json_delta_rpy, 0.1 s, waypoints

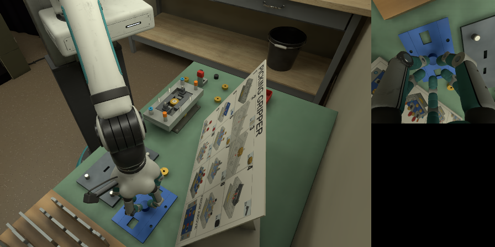R 632 -113 60, 0 1 -100, -64 77 0, 31, tips 0 -23 147, 22 -7 147, 14 19 146, -14 19 147, -22 -7 146. Base. Camera 938 -186 636, -57 38 -73, 57 82 -2

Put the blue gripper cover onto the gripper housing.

{"arm": {"position": {"x": -0.1, "y": 0.2, "z": -2.9}, "thumb": {"thumb_x": 0.0, "thumb_y": -0.1, "thumb_z": 0.0}, "index": {"index_x": 0.1, "index_y": -0.1, "index_z": 0.0}, "middle": {"middle_x": 0.7, "middle_y": -0.2, "middle_z": 0.0}, "ring": {"ring_x": 0.0, "ring_y": 0.8, "ring_z": 0.0}, "little": {"little_x": -0.1, "little_y": 0.0, "little_z": 0.0}}, "base": {"forward": 0.0, "left": 0.1, "turn_left": 0.0}}
